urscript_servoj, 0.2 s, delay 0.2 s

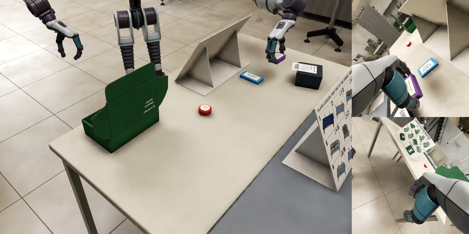R joints 8 103 -46 127 93 -10 -45, 374 -423 934, 18 -11 -98, 50 87 -1, 52, tips 22 22 153, 30 94 154, 6 94 155. L joints 32 50 -12 74 82 -72 -76, 688 542 921, 21 9 -97, -44 90 -2, 74, tips 22 -8 154, 30 -103 154, 5 -103 154. Torso joints 569. Base. Camera 1796 -341 1618, -74 24 -63, 31 95 0
servoj([0.1404, 1.7952, -0.7972, 2.2205, 1.6159, -0.1728, -0.7832]) # right
rq_move(143) # right
set_thumb([0.022, 0.022, 0.153]) # right
set_index([0.030, 0.094, 0.154]) # right
set_middle([0.006, 0.094, 0.155]) # right
servoj([0.5609, 0.8691, -0.2037, 1.2997, 1.4311, -1.2614, -1.3220]) # left
rq_move(96) # left
set_thumb([0.022, -0.008, 0.154]) # left
set_index([0.030, -0.103, 0.154]) # left
set_middle([0.005, -0.103, 0.154]) # left
set_torso([0.569])
set_base([0.000, 0.000, 0.0000])

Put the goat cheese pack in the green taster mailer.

servoj([0.1398, 1.7951, -0.7981, 2.2206, 1.6156, -0.1720, -0.7833]) # right
rq_move(142) # right
servoj([0.5585, 0.8982, -0.2089, 1.5469, 1.3930, -1.2986, -1.0736]) # left
rq_move(127) # left
set_thumb([0.022, -0.030, 0.153]) # left
set_index([0.030, -0.088, 0.153]) # left
set_middle([0.006, -0.095, 0.153]) # left
set_base([0.000, 0.000, -0.0003])
